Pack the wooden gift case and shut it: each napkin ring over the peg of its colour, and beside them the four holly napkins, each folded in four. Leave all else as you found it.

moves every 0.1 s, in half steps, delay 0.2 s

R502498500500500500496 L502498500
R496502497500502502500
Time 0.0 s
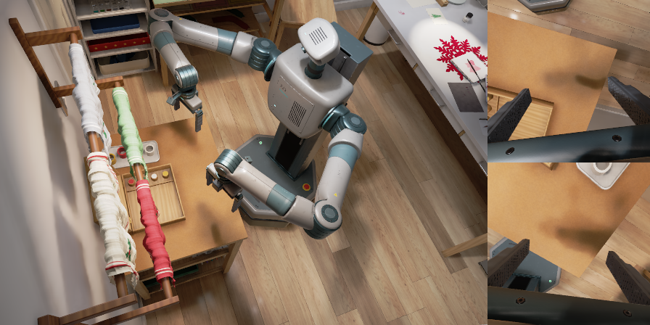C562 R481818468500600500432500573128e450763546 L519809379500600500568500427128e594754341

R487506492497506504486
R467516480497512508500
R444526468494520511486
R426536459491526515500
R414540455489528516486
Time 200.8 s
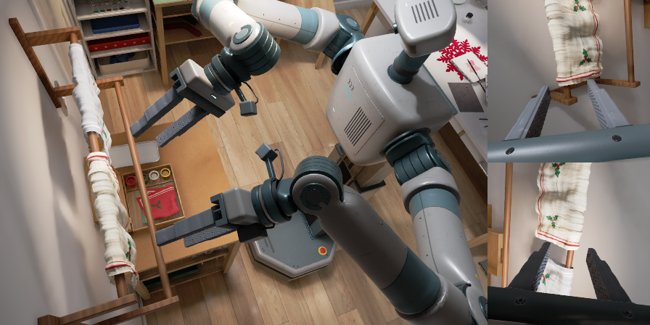C562 R471652344429561465442421480060e503648442 L488652293422561485558579520062e607642261

hold
hold
R501498506
hold
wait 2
R495500503501500496500 L496502501
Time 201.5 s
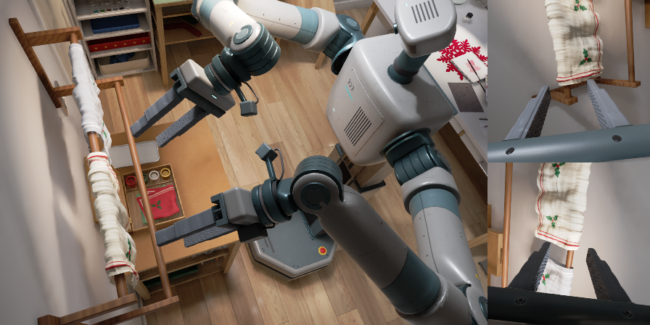C562 R471652344429561465442421480060e503648442 L488652293422561484558579520062e607642261

R486504500503500492500 L488506500500500498500
R466510494507500485500 L472514495
R451516490508500477500 L459520493501500496500
R439520488509500471500 L449528490501500496500
R435522487509500469500 L443530489501500494500
R437524488509500471500 L445530489
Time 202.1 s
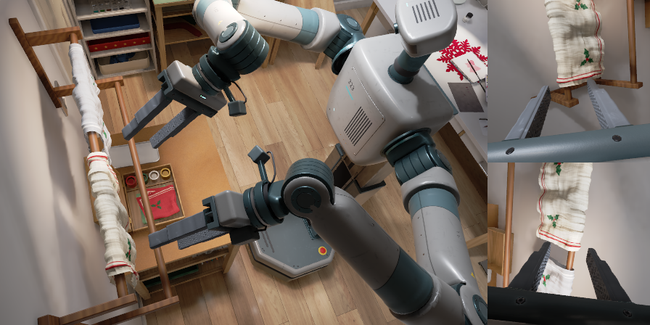C562 R465654342435569467435428477060e504648438 L483655292423563485559578520062e602643263

R443524489508500475500 L449528490501500496500
R453526490507500481500 L455526490
R461528491504500488500 L459526491
R468530495 L465528492500500500500
R474534496500500498500 L467528492
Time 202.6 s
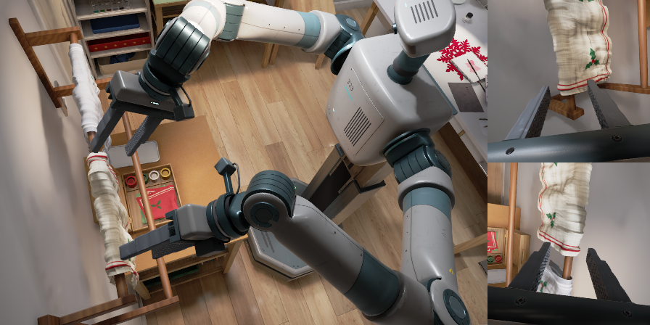C562 R452660339450582472422444473060e508648428 L472662289426565485562576521062e594646265

R476534498 L469528493e476512508
R480532499 L471524493
R484526499 L478520496
R492518499 L486512498
hold
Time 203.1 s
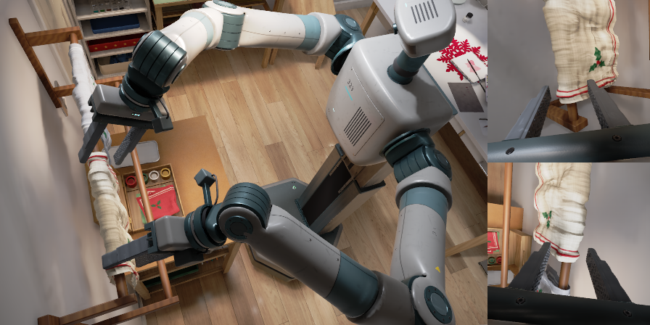C562 R446667337452583473421445473060e507652426 L464668286426565485562575521062e590648266

R502502502 L500500502
hold
R501498504500500500497 L501498506500500500497
hold
R501498504500500500497 L501498504500500500497
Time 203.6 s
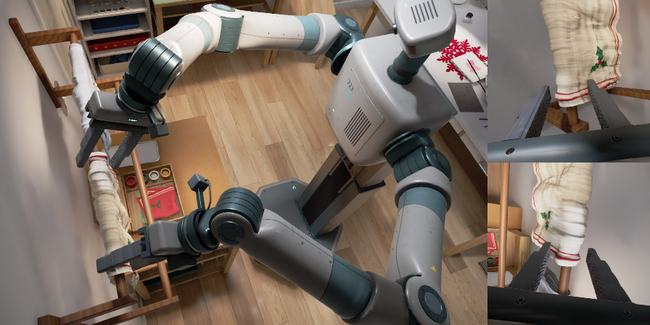C562 R445669337452583473421445473057e507653425 L463669286426565485562576521059e590649266

R503498505
R503498505500500500497 L504496503500500500497
hold
R503498505500500500497 L503496505500500500497
hold
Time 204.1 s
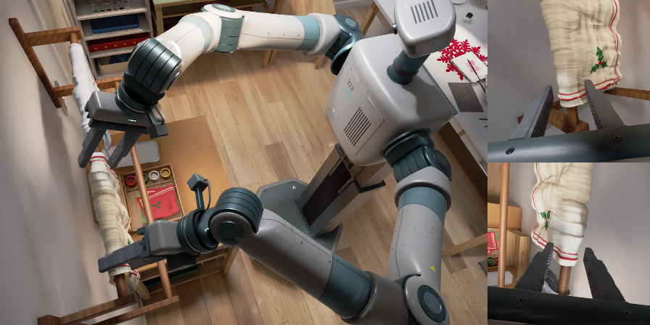C562 R445669336452583473421445473051e507652425 L463669286426565485562575521053e590649266

R503498505500500500497 L501498504500500500497
hold
R503498505498500500497 L501498504500500500497
hold
R503498505500500502497 L503496505500500500497
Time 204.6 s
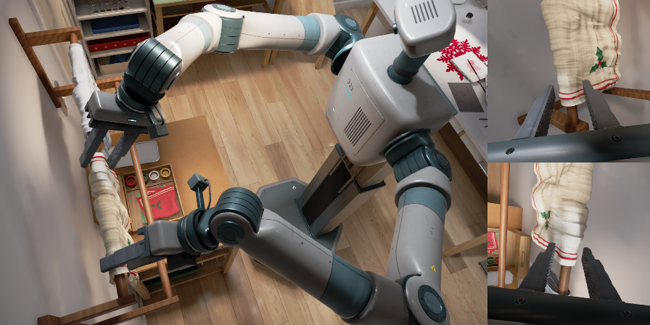C562 R445669336452583473421445473042e507652425 L463669286426565486562575521044e590649267

hold
R501498504500500500497 L503496505500500500497
hold
R503498505500500500497 L501498504500500500497
hold
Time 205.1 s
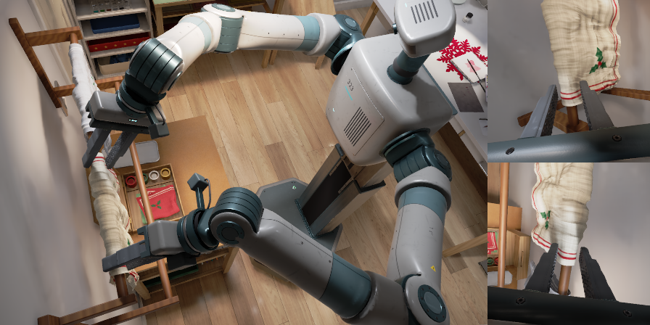C562 R445669336452583473421445473036e507653425 L463669286426566486562575521038e590649267

R503498507500500500497 L501498504500500500497
hold
R501498504498500500497 L503498505500500502497
hold
R503498505500500500497 L504498503498500500497
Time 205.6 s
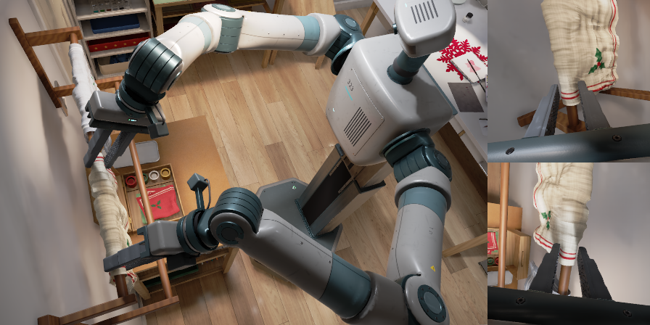C562 R445669337452583473421445473027e507653425 L463669286426565486562575521029e590649267

R503498505 L501496504
R503498505500500500497 L501496504500500500497
hold
R501498504500500500497 L501498504500500500497
hold
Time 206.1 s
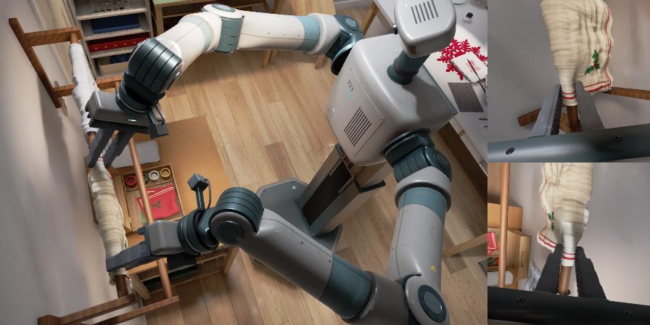C562 R445669337452583473421445473021e507653425 L463669286426565486562575521023e590649266

R501498504500500502497 L501498504500500500497
hold
hold
hold
L503496505
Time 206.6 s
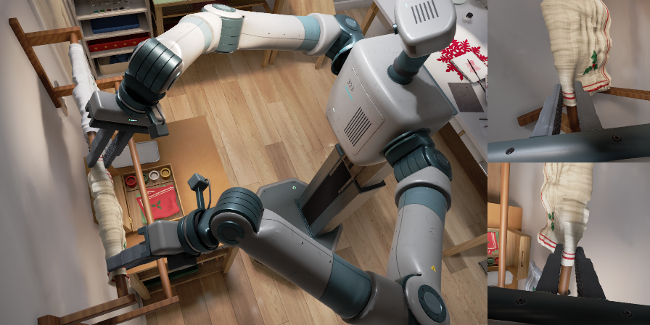C562 R445669337452583473421445473020e507653425 L463669286426565486562575521020e590649266

R503496505
R503494505 L505494505
R505492505
R507490505 L507492505
R507488505 L509490508
R509486508 L511488508
R509484508 L513486508
